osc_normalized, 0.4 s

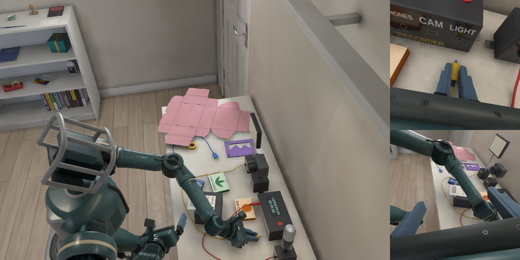R 313 -138 301, 31 87 -39, 91 -14 40, 110. L 637 -81 16, 77 2 -63, 1 -100 -2, 13. Base. Camera 377 -829 1342, 6 73 -68, 99 -14 -7

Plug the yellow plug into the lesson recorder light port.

[0.000, 0.000, 0.000, 0.000, 0.000, 0.000, -1.00, 0.007, -0.001, 0.099, 0.000, 0.000, 0.000, 0.99, 0.000, 0.000, 0.000]
